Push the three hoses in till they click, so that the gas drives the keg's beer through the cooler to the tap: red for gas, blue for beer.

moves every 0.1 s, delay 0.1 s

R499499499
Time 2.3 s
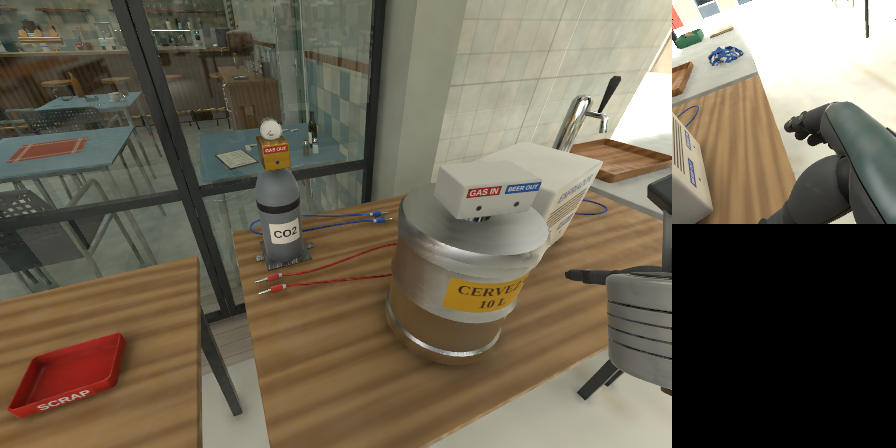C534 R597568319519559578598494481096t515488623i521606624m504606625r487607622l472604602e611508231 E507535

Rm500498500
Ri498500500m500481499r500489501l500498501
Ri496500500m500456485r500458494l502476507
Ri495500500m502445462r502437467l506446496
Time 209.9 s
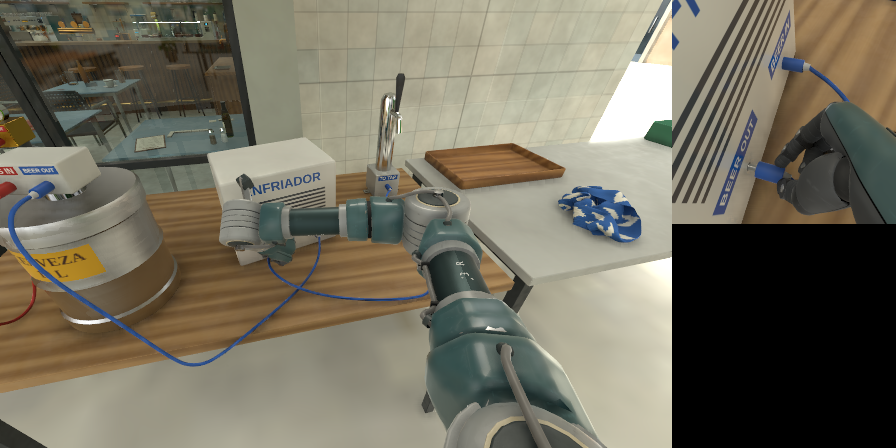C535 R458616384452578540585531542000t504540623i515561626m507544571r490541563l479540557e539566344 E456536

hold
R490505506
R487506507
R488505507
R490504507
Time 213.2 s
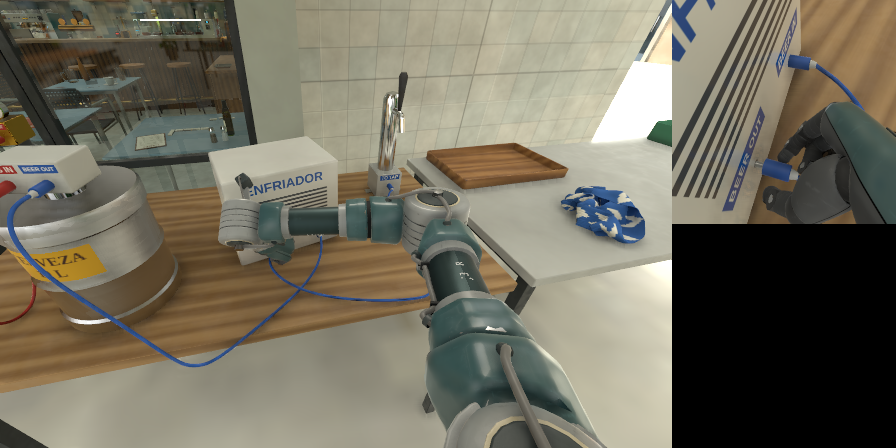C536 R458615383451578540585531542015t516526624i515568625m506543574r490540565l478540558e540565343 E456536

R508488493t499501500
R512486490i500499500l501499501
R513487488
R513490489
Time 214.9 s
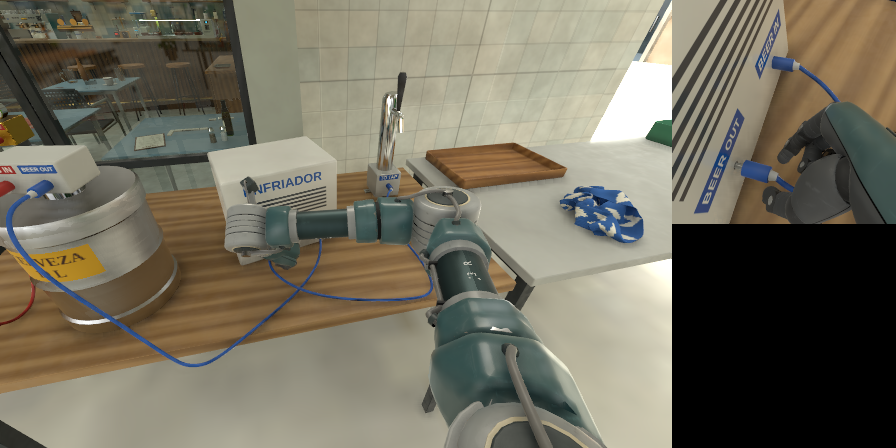C536 R462616380451577540585531542014t515527624i515568625m506544574r490540566l479539559e543565342 E456536

R500499499
hold
Rt500502500i500497500
Rt500505500i500495500
Ri500495500
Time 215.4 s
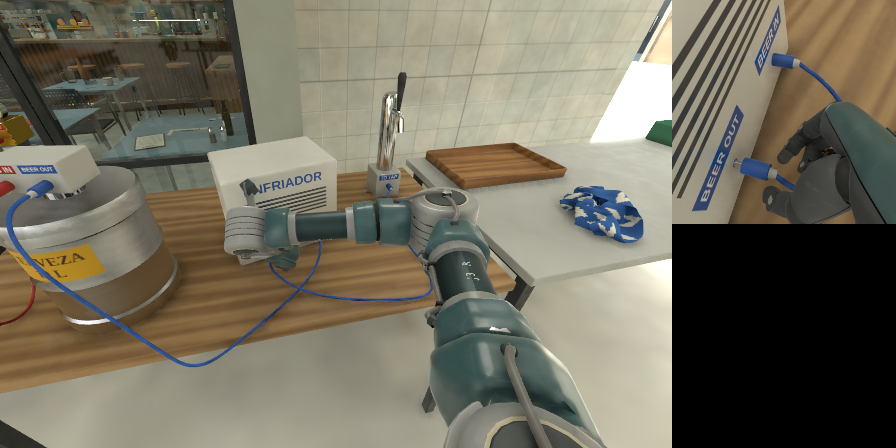C536 R461617380451577540585531542011t515529624i515565625m506544574r490540566l479539559e543565343 E456536

Rt500504500i500495500
Rt500504500i501495500
Rt500504500i501495500
Rt500504500i501495500
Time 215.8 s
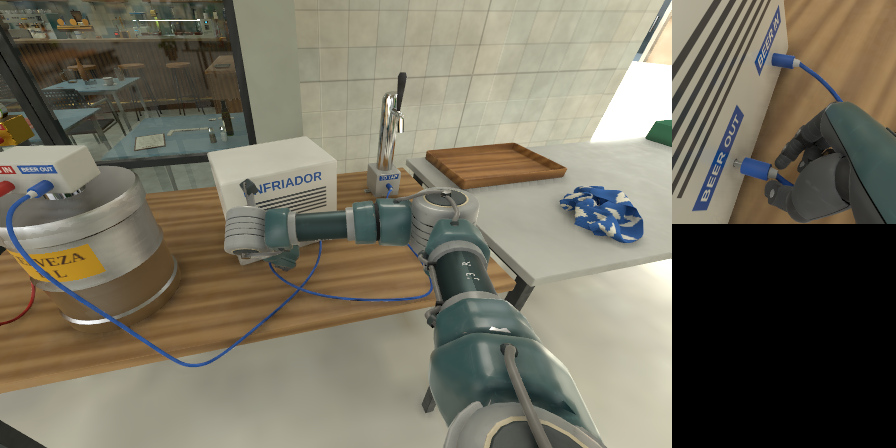C536 R461617380451577540585531542004t515533624i516560626m506544574r490540566l479539559e543565343 E456536

Rt499504500i500495500
Rt500504500i500499500
Rt500505500
Rt500506500
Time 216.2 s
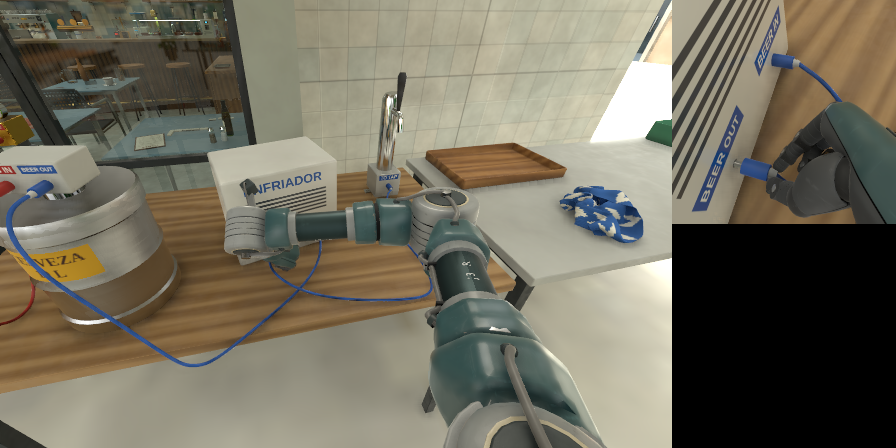C536 R461617380451577540585531542000t515537625i516558626m506544575r490540566l479539559e543565343 E456536

Rt500506499
Rt501508497i501490497m500500499
Rt503521491i504477491m501500497r500500498l500500498
Rt504532484i506466483r500500497
Rt505536481i507464480m500500497r500500497l501500497
Rm500500497r500500497
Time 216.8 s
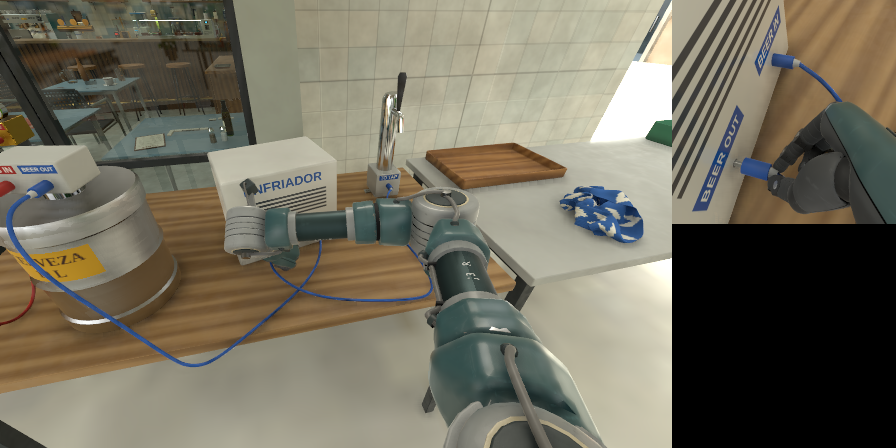C536 R461617380451577540585531542000t514539625i516557626m507544572r490540564l479539558e543565343 E456536

Rm500500497r500500497l501501498
Rm500500497r500500497l500500498
Rm500500497r500500497l500500498
Ri507465480m500500497r500500497l500500498
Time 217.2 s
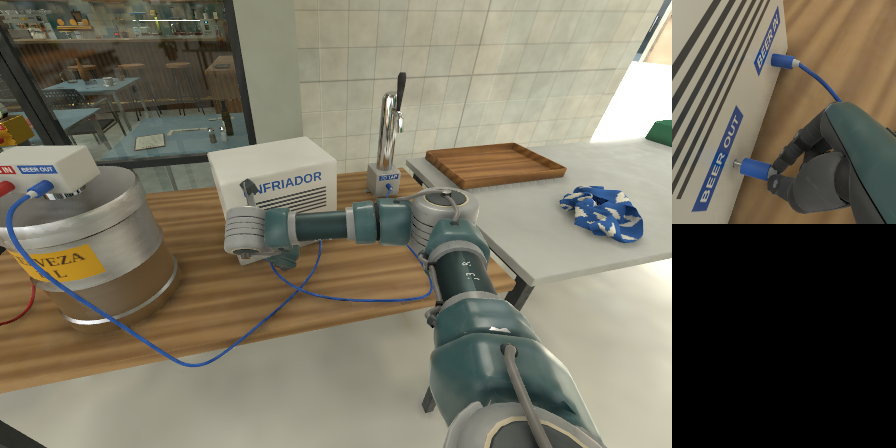C536 R461617380451577540585531542000t515539625i516556626m506544569r490540561l479540555e543565343 E456536

Rm500500497l500501498
Rm500500497r500501498l500501498
Rm500500497
Rm500501498l500501499
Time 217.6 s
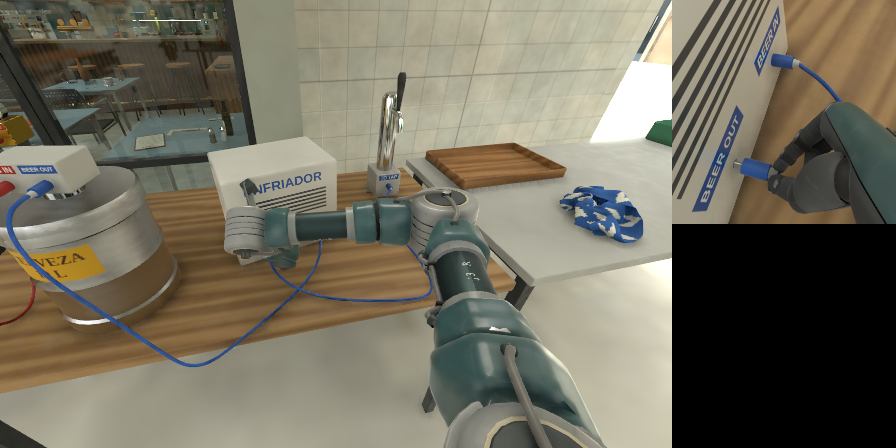C536 R461617380451577541585531542000t514539625i516556626m506544564r491540558l479540552e543565343 E456536

Rr499501499
Rl500501499
Rr499501499
Rr500502499
R497499502
R495498506
R493497509
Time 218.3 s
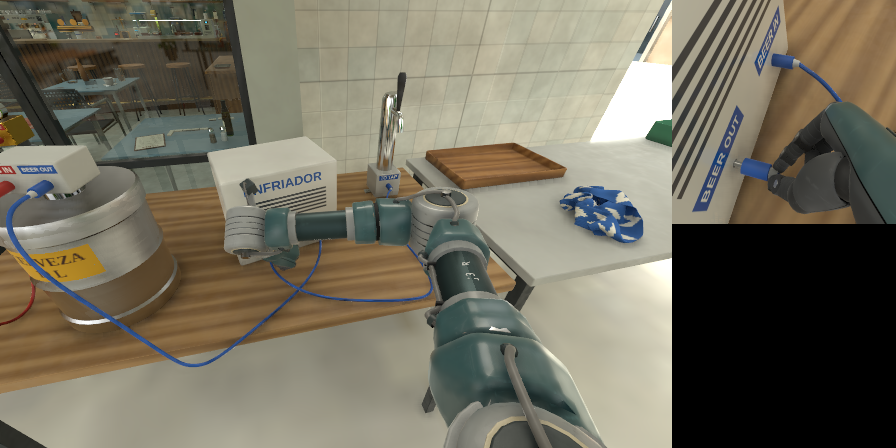C536 R461617380452578540585531542000t514539625i516556626m507545563r490543556l478542551e543565343 E456536

R492496511
R492497511
hold
hold
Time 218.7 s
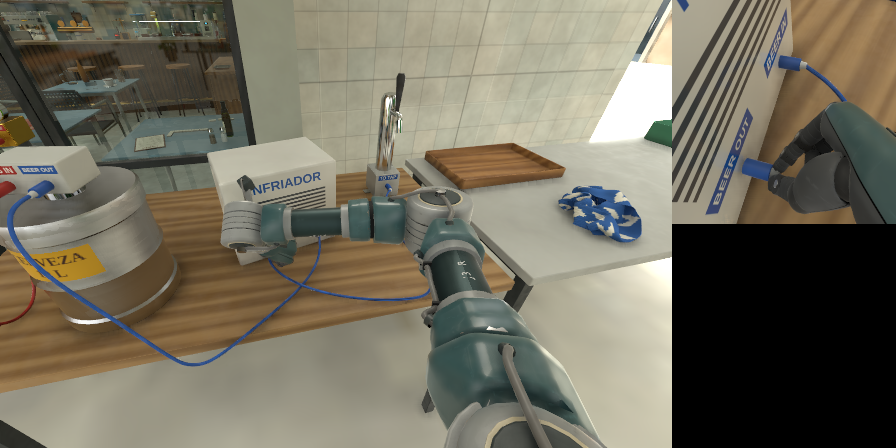C536 R459616383452578540585531542000t514539625i516556626m507545563r490543556l478542551e540565344 E456536

hold
R496498506
R496498508
R496498509
hold
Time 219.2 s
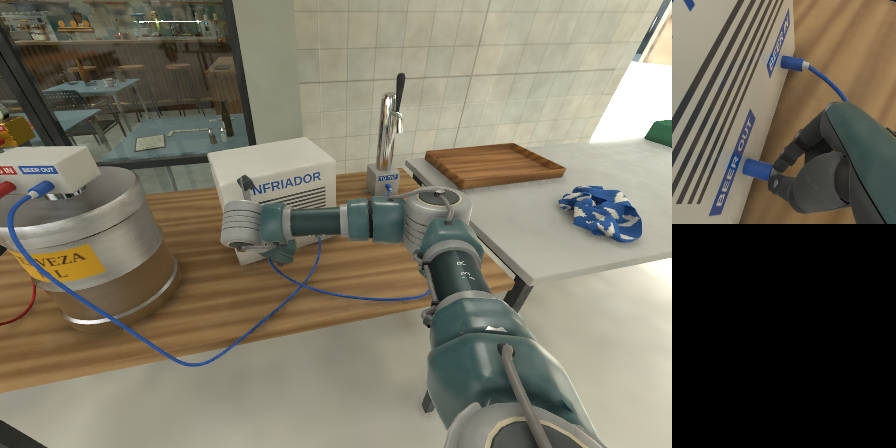C536 R459616384452578540585531542000t514539625i516556626m507545563r490543556l478542551e540565344 E456536

hold
R497499505
R498499502
R499499499
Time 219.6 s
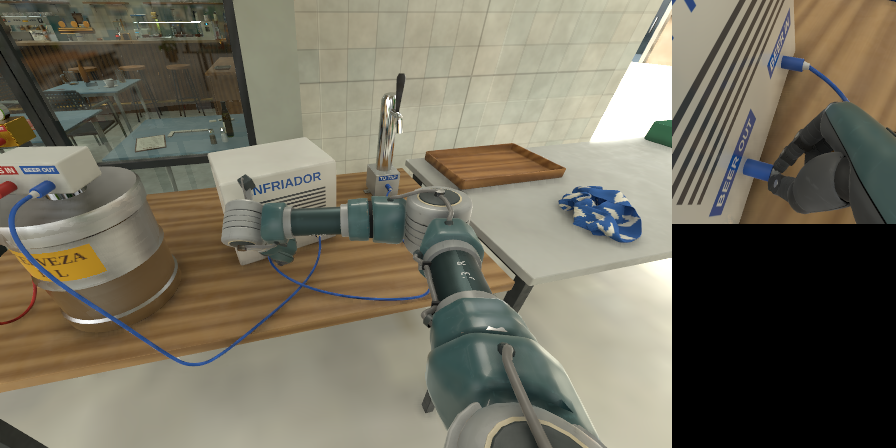C535 R459616384452578540585531542000t514539625i516556626m507545563r490543556l478542551e540565344 E456536

R500499497
hold
R500499498
hold
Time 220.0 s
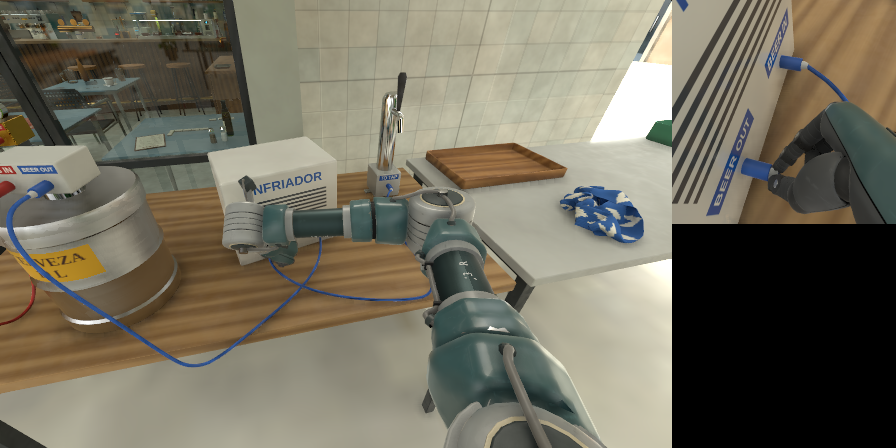C536 R460616382452578540585531542000t514539625i516556626m507545563r490543556l478542551e542565343 E456536

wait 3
R500499498
hold
hold
Rt504532484i506469483m500500501l500500501
Rt503515493i503484493m500500503r500498503l500500503
Rt501495499i500503499m500497507r500498507l501498506
Rt500488500i498510500m500498509r500498505l501498507
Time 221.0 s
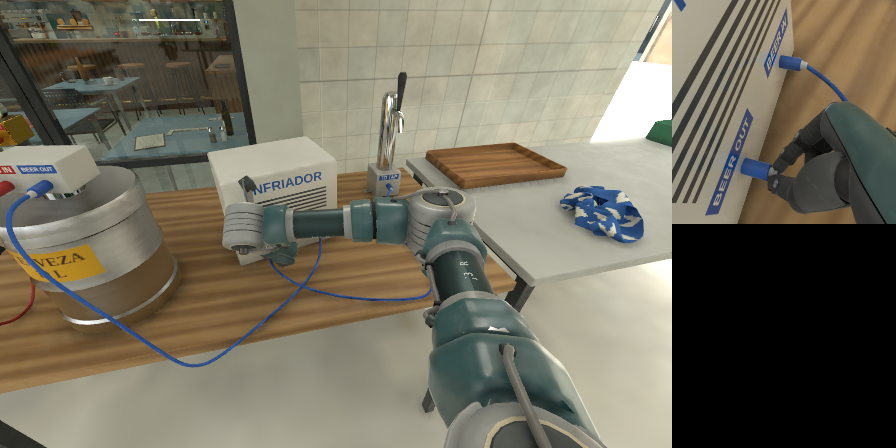C536 R460616382451577541585531542000t515539625i516556626m507545564r490542557l478542552e542565343 E456536

Rt500487500i498512500
Rt500491500m500501504r500500502l500499503
Rt500497500i500503500r500500502
Rr500500502
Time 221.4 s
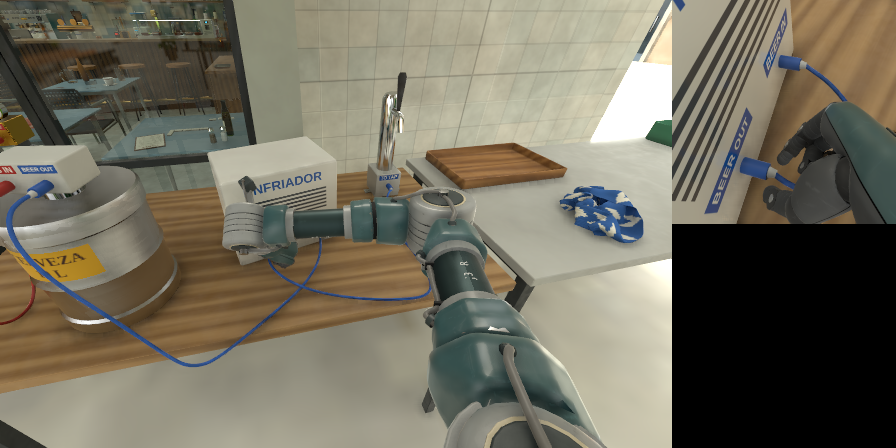C536 R460616382451577540585531542014t515526624i515568625m507544573r490540563l479539559e542565343 E456536

Ri500499500r500500502
Rt500501500r500500502
R502495499
R505486498
R509478494
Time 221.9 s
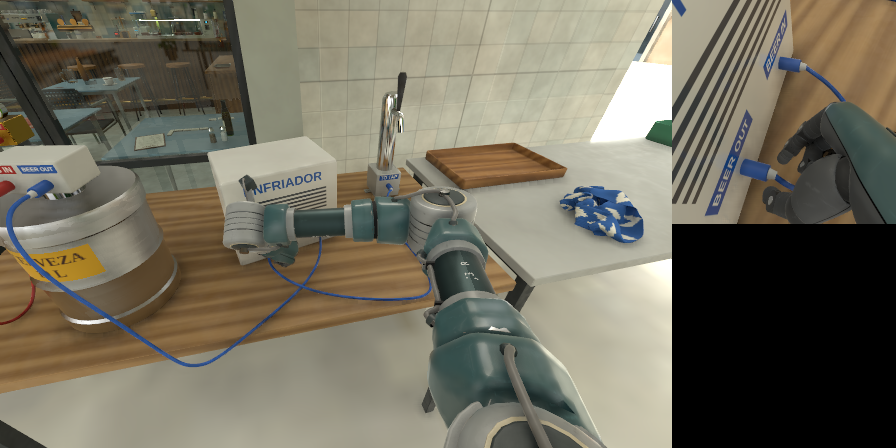C536 R461614382451577540585531542014t515527624i515567625m507544574r490540566l479539559e543564343 E456536

R514475489
R514477487
R512483488
R507490491
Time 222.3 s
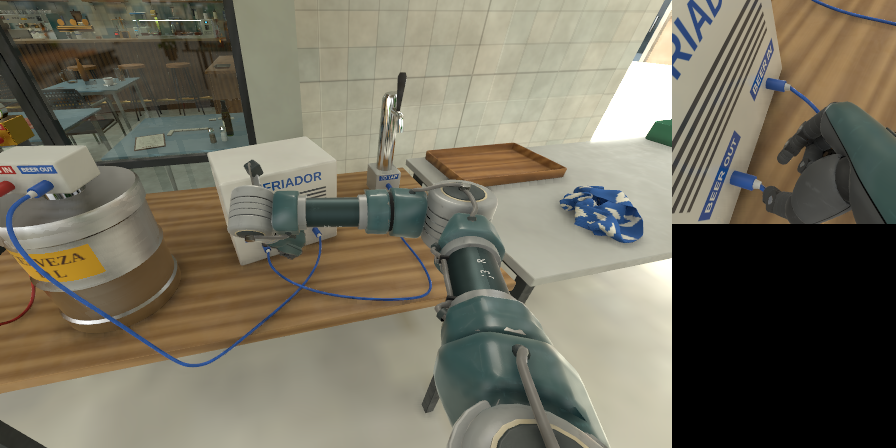C536 R466605378451577541585531543014t515527624i515567625m507544574r490540566l479539559e549561342 E456536

R503495495
hold
hold
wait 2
R505494492t500494500i500506500
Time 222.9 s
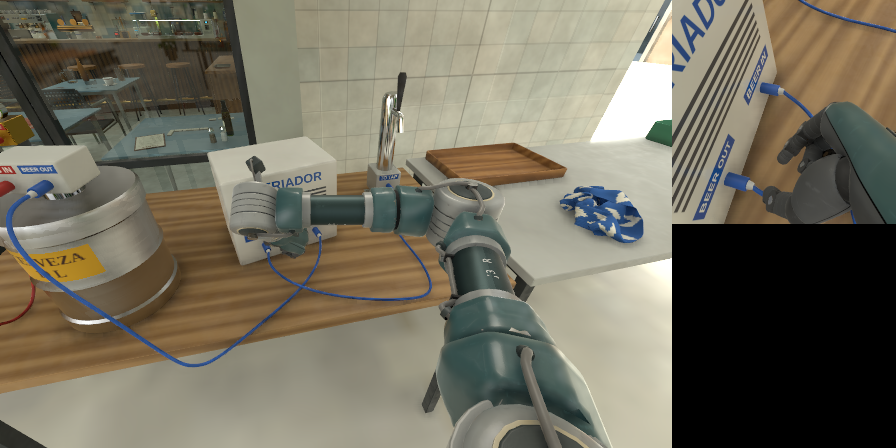C536 R467604377451577540585531542014t515527624i515567625m507544574r490540566l479539559e549561342 E456536

R510489484t500488500i500511500
R516483478t500488500i500511500
R519480474t500493500
R522479472
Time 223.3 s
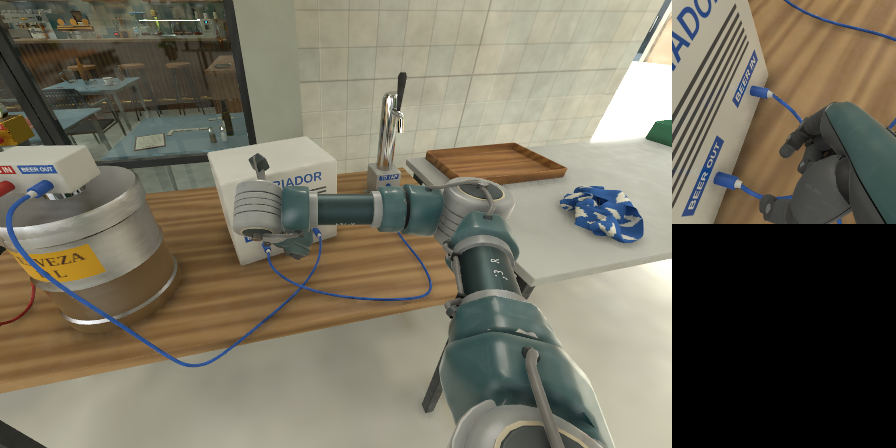C536 R471600372451577541585531543028t515517624i515577625m507544574r490540566l479539559e553560341 E456536

R524478472
R528478472
R531477473
R531480475
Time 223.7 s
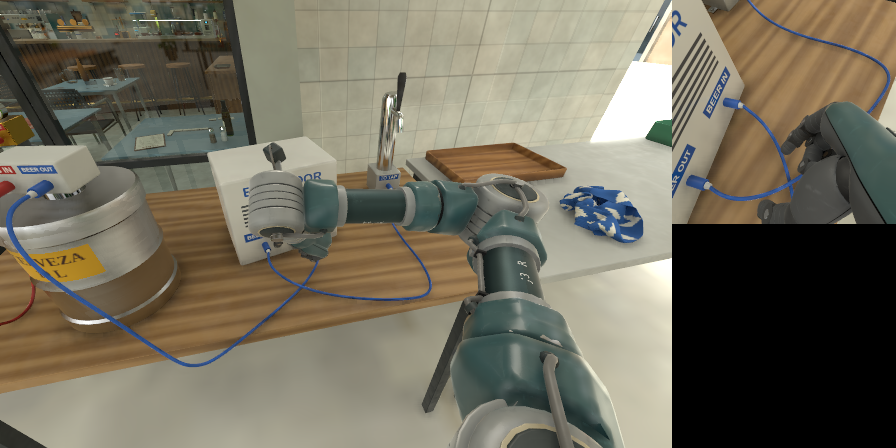C536 R483590359451577541585531543032t515514624i515579625m507544574r490540566l479539559e565557336 E456536

R529482479
R522486484
R515490488
R507494493
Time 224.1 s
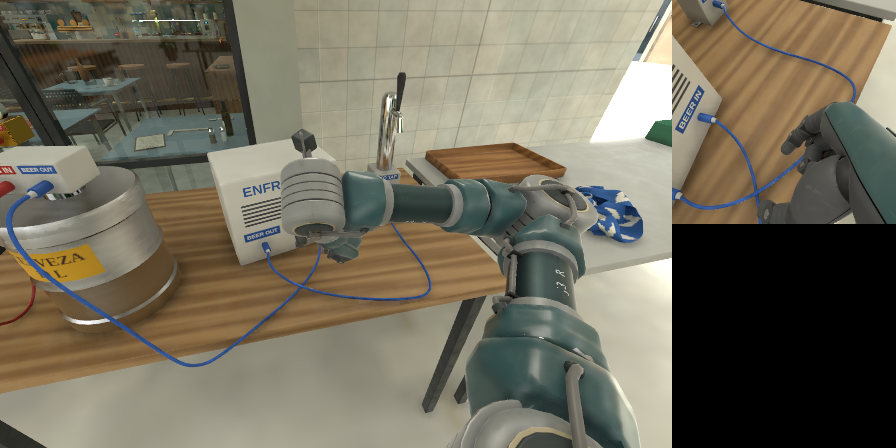C536 R494583352451577541585531543032t515514624i515579625m507544574r490540566l479539559e573556332 E456536

hold
hold
R500500499
hold
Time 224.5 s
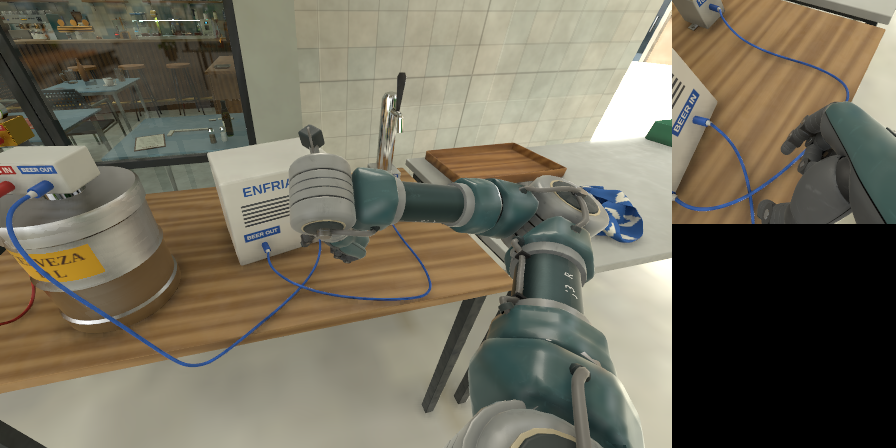C536 R495582351451577540585531543032t515514624i515579625m507544574r490540566l479539559e574556332 E456536

hold
hold
hold
hold
